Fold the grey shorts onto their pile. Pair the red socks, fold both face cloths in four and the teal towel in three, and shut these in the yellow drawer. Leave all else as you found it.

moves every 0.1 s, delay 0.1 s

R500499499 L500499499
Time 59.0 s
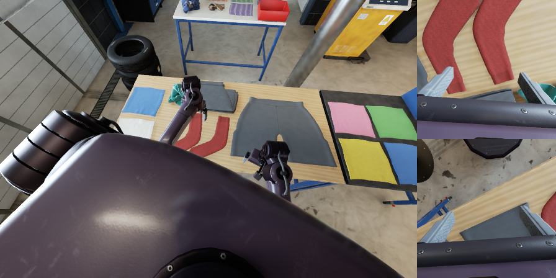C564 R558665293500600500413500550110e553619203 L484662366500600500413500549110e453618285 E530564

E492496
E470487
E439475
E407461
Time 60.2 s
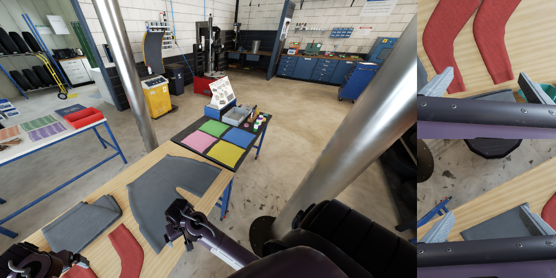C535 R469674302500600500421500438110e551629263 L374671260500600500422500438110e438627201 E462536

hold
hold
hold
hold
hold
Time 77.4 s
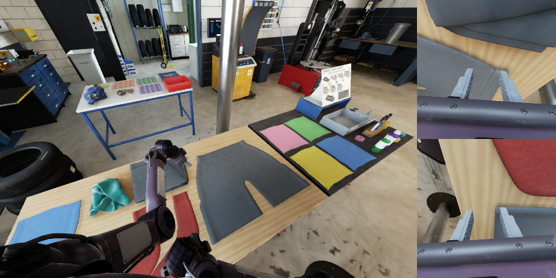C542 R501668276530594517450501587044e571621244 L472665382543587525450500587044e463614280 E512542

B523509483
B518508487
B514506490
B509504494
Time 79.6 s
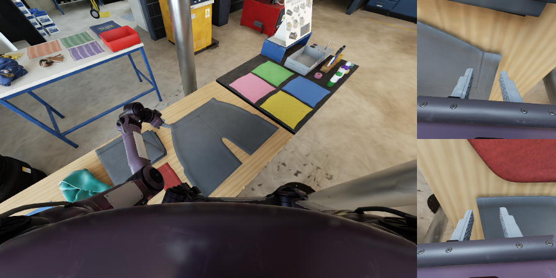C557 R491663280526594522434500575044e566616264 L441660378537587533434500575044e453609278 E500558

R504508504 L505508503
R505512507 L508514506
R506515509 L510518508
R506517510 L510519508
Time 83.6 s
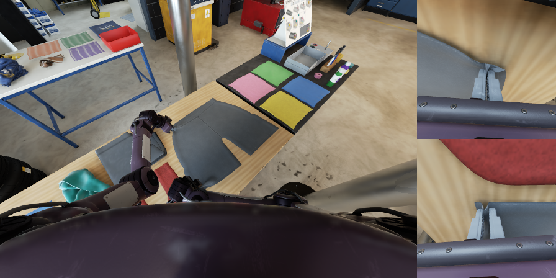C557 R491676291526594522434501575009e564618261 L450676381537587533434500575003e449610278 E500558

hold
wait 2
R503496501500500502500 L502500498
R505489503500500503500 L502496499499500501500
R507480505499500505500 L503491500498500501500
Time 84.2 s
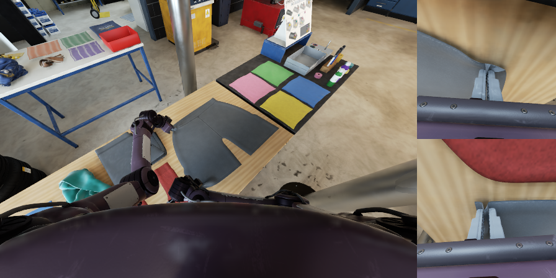C557 R492674291524595522434499575009e567617260 L451675381537587532434500575003e449610278 E500558

R510474507499500506500 L504487502498500502500
R511472508499500506500 L504486502
R511473508499500505500 L504486502499500502500
R512475509499500505500 L504487502498500502500
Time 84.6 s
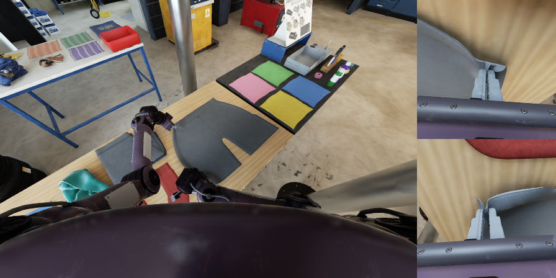C557 R496662295515597520434495575009e573617257 L452670382535589530434500575003e450609279 E500558

R513477510499500505500 L504488502498500502500
R514478510499500505500 L503488503499499504500
R514479511499500505500 L504489503499499506500
R515480512499499505500 L504490502498499506500
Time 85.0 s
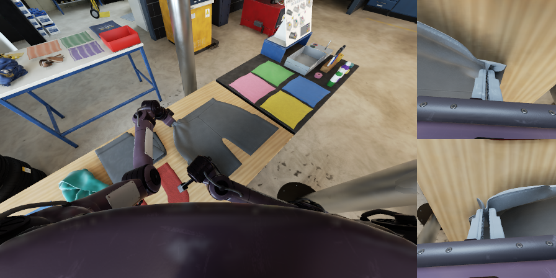C557 R502652300507598518435491575009e577618252 L454665383529591528434498575003e450608280 E500558

R516480512499499505500 L504489503499499506500
R517480513499500505500 L504489503499499506500
R517481514499500505500 L504491502499499506500
R518482515499500505500 L505491503499498507500
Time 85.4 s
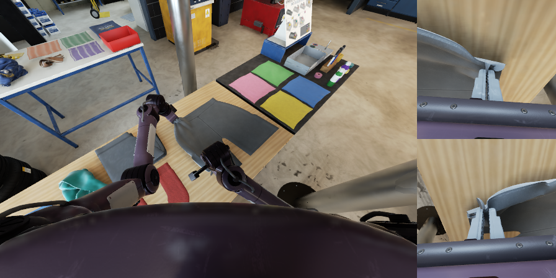C557 R509644306498599516435487575009e576619245 L455661385520594526433493574003e449608281 E500558

R519483515499499504500 L505491503499498507500
R519484516499499504500 L505491503499499506500
R519485516499500504500 L505491503499499506500
R516488513499500504500 L505493502499499505500
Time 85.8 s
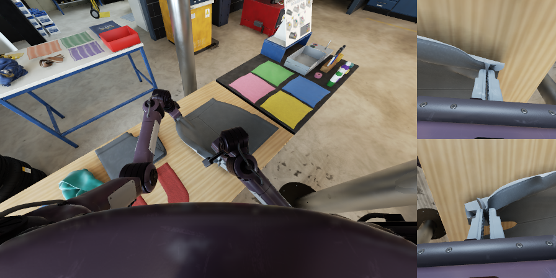C557 R519636314490599514435483574009e571620241 L458657387509596525432488572003e448606283 E500558

R512492509500500503500 L504495501499499503500
R507496504500500501500 L501497500500500502500
R502498501
hold
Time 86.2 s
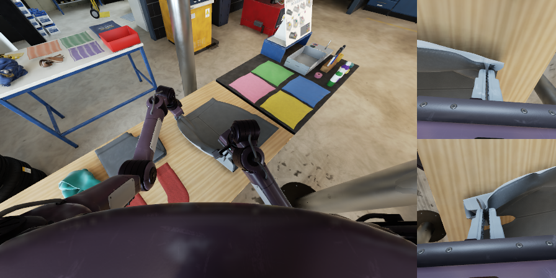C558 R521635316488598513436482574009e568621240 L458656387506597524432486572003e447605284 E500558

hold
hold
hold
L501499499
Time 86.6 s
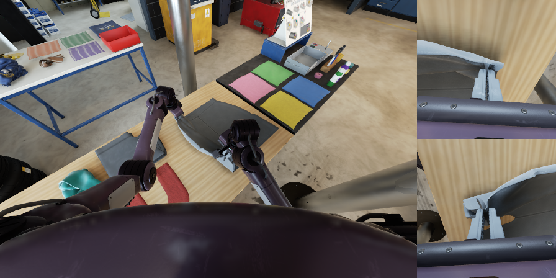C558 R521635316488598513436482574009e568621240 L458657387506597524432486572003e447605284 E500558

hold
hold
hold
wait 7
B505495500
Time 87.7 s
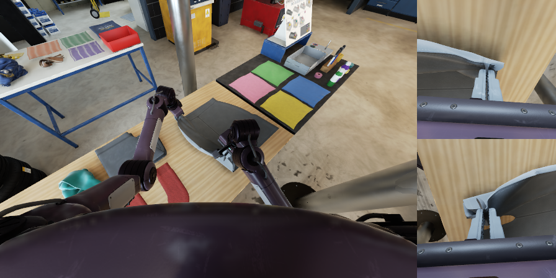C558 R521635316488598513436482574009e568621240 L459656387506597524432486572003e447605284 E500558

B512487500
B521478500
B529470500
B536463500
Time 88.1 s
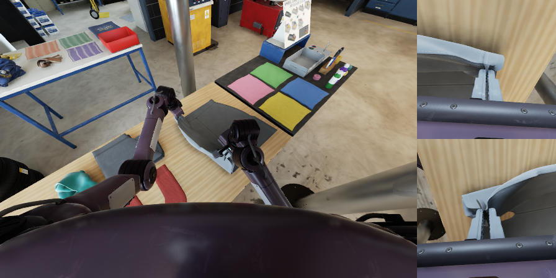C557 R522634318489598514436482574009e571621244 L459656388507597525432486572003e451605288 E500558

B540458500
B542456500
B543455500
B542456500
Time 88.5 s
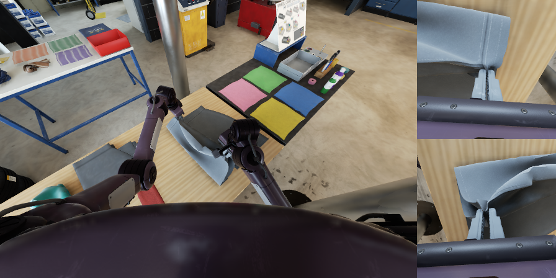C558 R521635317488598513436482575009e570621243 L459657388506597524432486572003e450605286 E500558

B539459501
B534464500
B528471500
B521479500
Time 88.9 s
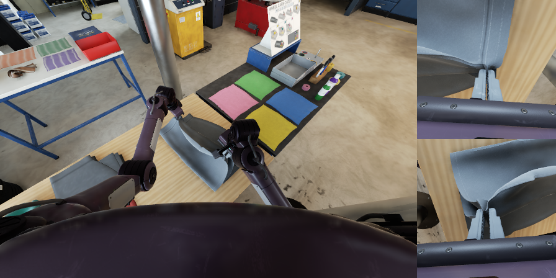C558 R521635316488598513436482575009e569621241 L458657387506597524432486572003e448605284 E500558

B512488500
hold
hold
hold
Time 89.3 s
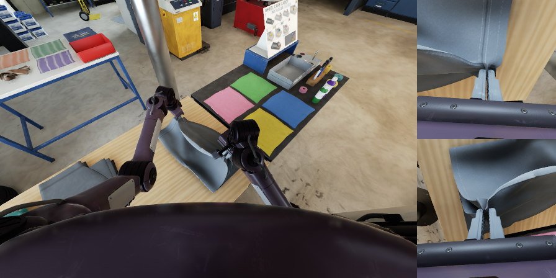C558 R520635316488598513436482574009e568621239 L458656387506597524432486572003e446606282 E500558

hold
hold
hold
hold
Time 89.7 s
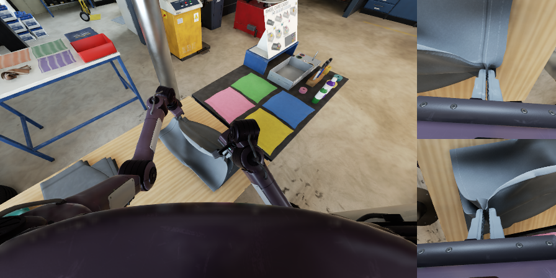C558 R521635317488598513436482574009e568621240 L458657387506597524432486572003e447605284 E500558

hold
hold
hold
hold
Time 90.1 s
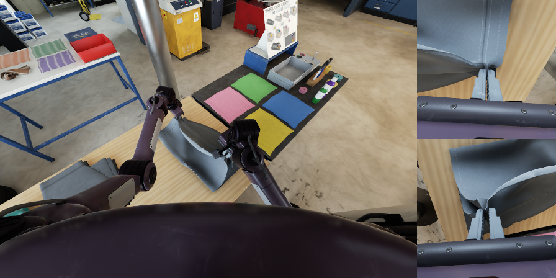C557 R521635316488598513436482574009e568621241 L459656387507597524432486572003e447605284 E500558

hold
hold
hold
hold
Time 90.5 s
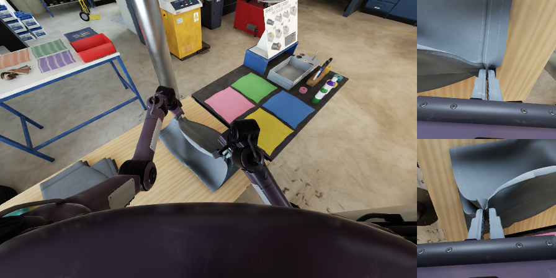C558 R521635316488598513436482574009e568621240 L459656387506597524432486572003e447605284 E500558

hold
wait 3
Re491501496
Re486502493
R501500500e486502493
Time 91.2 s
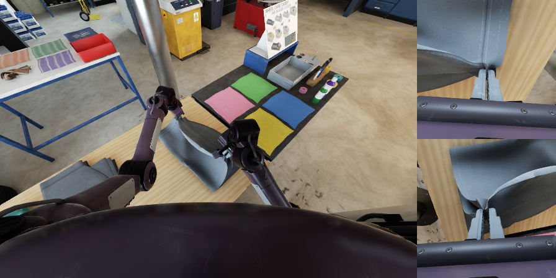C558 R521635316488598513436482574009e565621238 L458657387506597524432486572003e447605284 E500558

R506504503499500500500e486501494 L501499499501499502500
R512509507 L503500500501499504500
R518513511498499501500 L505502501500498506500
R522516514497499501500 L506502501500498508500
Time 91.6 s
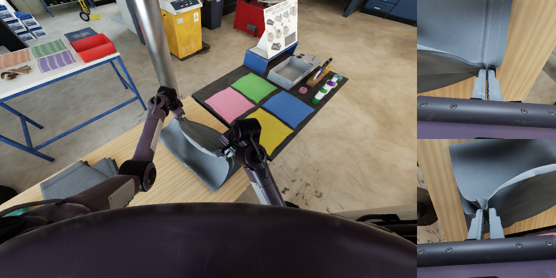C557 R525638319488599512435483574009e560622236 L459657388502597525432483571003e447605285 E500558

R522517514496500500500 L506502501501498508500
R521517514497500500500 L505503501501497508500
R519517513497499501500 L505503501501497508500
R518516512497499501500 L504504500501498508500
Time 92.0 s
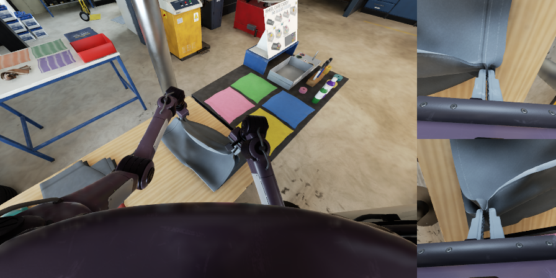C558 R534646326486599506435486575009e554621239 L462659389489596525432475569002e445603287 E500558

R517516512497500500500 L504504501501498508500
R517517511496500500500 L504504501501497508500
R516516510494499503500 L504503501501498507500
R514516508493499505500 L503504501501498505500
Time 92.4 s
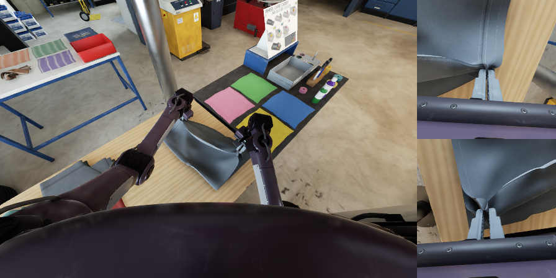C558 R542654332483599497435491575009e551621245 L464661390476594526433465566002e446600290 E500558

R512516508492500505500 L503505501501498505500
R511515507491500505500 L503506501501498505500
R511515507491499506500 L503506501501498505500
R511516506491499506500 L503507501501498505500
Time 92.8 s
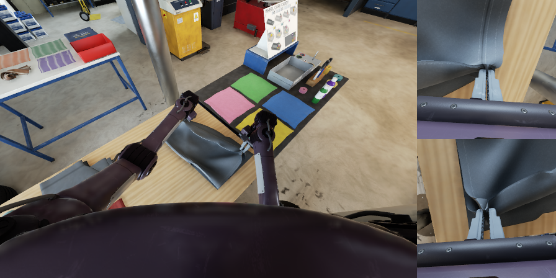C558 R547661335476596486435495576009e548619255 L465664391469592526434460563002e450596293 E500558

R510515505491500506500 L503507501500498505500
R508514505492500505500 L502506500500498505500
R506511504494499504500 L501504500501498504500
R504506501496499502500 L500502499501499503500
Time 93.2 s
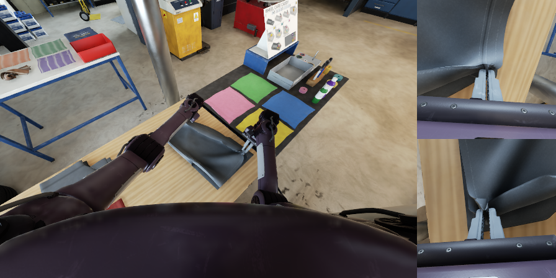C558 R551669338466590472434499575009e549615265 L466668392461589525435454561002e457590297 E500558

R502502499498500501500
hold
L498498496
hold
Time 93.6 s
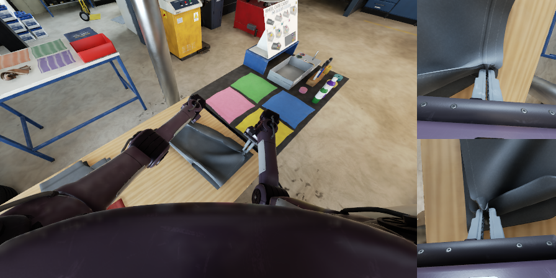C558 R551669338465589470434500575009e549615266 L466668392460588525436453561002e459588298 E500558

hold
hold
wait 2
R499498499
hold
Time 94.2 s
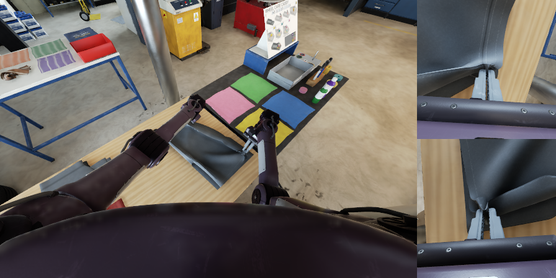C558 R551669338466589470434500575009e549615266 L466668392460588525436453561002e459588298 E500558

R499499499
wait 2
R497499495500500500505 L496498496500500500510
R496500491500500500519 L494498494500500500525
R500499491 L494498495
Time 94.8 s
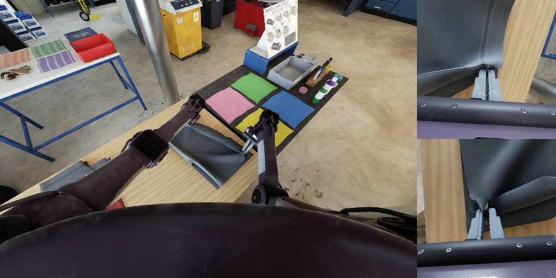C558 R550669337465589470434500575009e548616264 L465668391460588525436454561002e456590297 E500558

R505497493500500499540e498501498 L496497497501500500540
R507496495500500500540 L499496499501500500539
R506495497501500500532 L499495499500500500529
R504493499503500496500 L500492499501501499500
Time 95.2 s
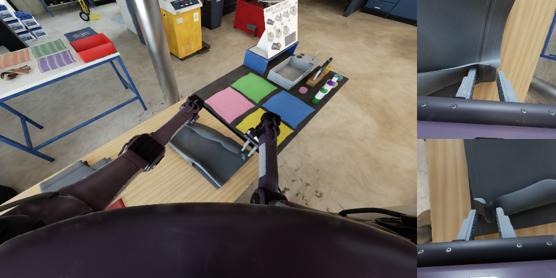C558 R553668335466589470434500575046e548616263 L465668392460588525435453560049e455591297 E500558

R502491500506500493509 L500490498503502498500
R501486500508500491500 L499486496503502497500
R501481500508500490500 L500481495503502497503
R500478500508500490500 L501476495504503497500
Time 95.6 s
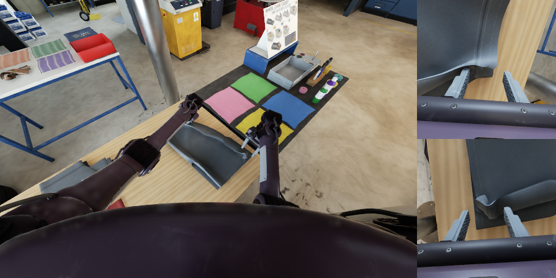C558 R554663335476595479434500575058e550618256 L465662391464588529435453560059e448597292 E500558

R500476499508500491500 L502474495504503497500
R499479498507500493500 L501477496503502497500
R499484499505500495503 L501483496
R499491499 L501491497
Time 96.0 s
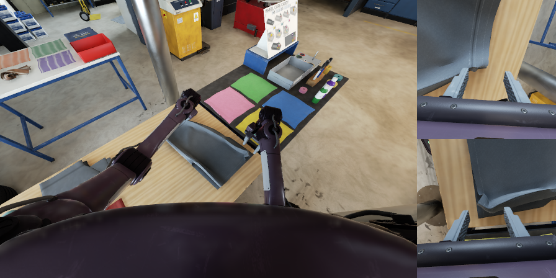C557 R554653335489599491434500575058e554620252 L466652390469588535436453560059e442601289 E500558

L500497499500500500500
hold
R500499499
hold
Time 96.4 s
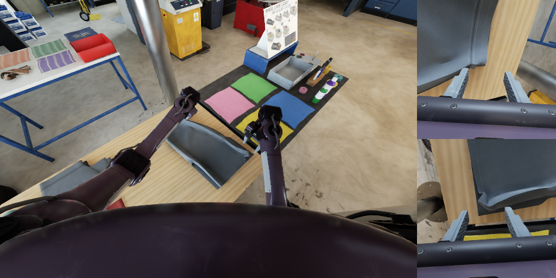C558 R554653335490599491434500575061e554620252 L466651389469588535436453561059e442601288 E500558

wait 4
L499499499
hold
hold
hold
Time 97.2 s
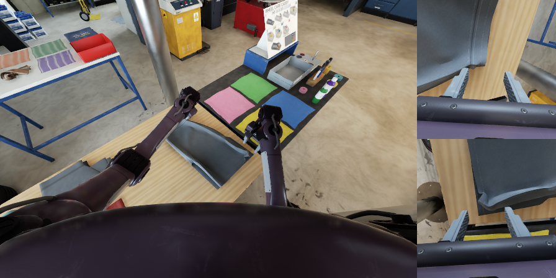C558 R554652335489599491434500575061e554620252 L466651390469588535436453560059e442601289 E500558

R494500498501500499500 L501500494500499497503
R488500496501500499506 L503501489501498493507
R483500494502499498500 L505502485501496490500
R480501494502499498510 L506503483501495488506
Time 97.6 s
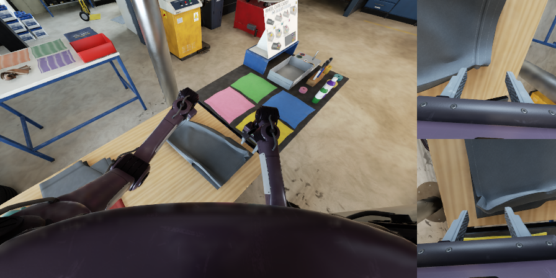C558 R549653334491599492434500575061e555620250 L467652386476591535429459558066e442605284 E500558

R480503496502499498500 L508505483501495487500
R482505497502499498512 L508507484501495486504
R484506497502499498500 L509508487501496486500
R486507497503499498504 L509509489501496487505
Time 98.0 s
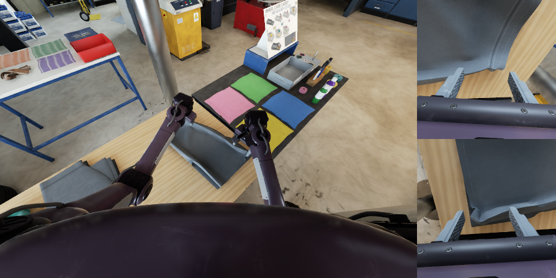C558 R541655333495600495433500574075e556621248 L471655379493593535418474552075e445612274 E500558

R488508498503499498500 L509510490501495487500
R491508499502500498505 L508511491500495487504
R493509499502500498500 L507511493500495487500
R495511500502499498500 L507512494501495487500
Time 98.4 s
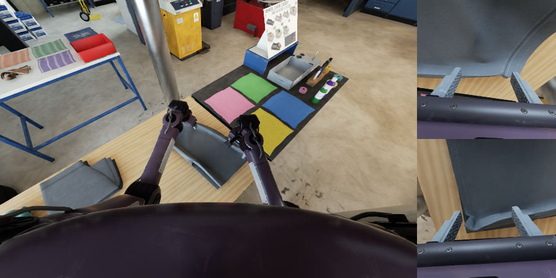C557 R536660333499600499432500573084e557621246 L475661376511593536411494544084e453615267 E500558

R497514501502499498500 L506515495501497491500
R499517502 L505517498501498495500
R501523503 L506521501e499498504
R503525504 L508522503e496497508
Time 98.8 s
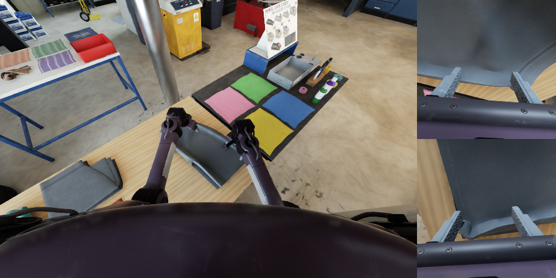C557 R536669334500600500432500573084e558621246 L478670376517591537409500542084e456616265 E500558

R505519505 L508517506500500500500
R508511507 L509509508
R513505511 L511503515
R519502516 L511501520
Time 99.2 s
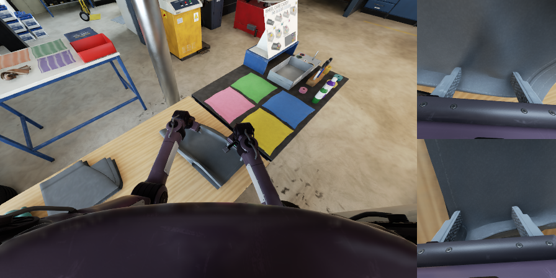C557 R540674338500600500432500573084e557621248 L481674380517591537409500542084e457613271 E500558

R522500519 L511500524
R522500519 L510500524
R517499514 L507498518
R510498508 L504497510
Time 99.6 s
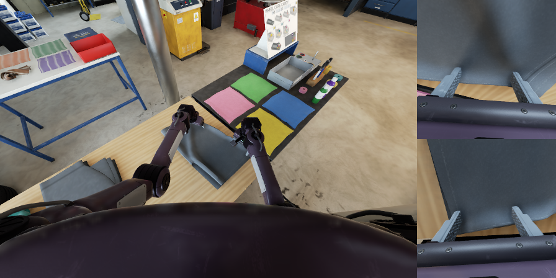C558 R549674345500600500432500573084e556619254 L486674390517591537409500542084e458605282 E500558

R504492502 L501491503
R499485500 L499484499
R496477499 L498477497
R494473499 L497474497
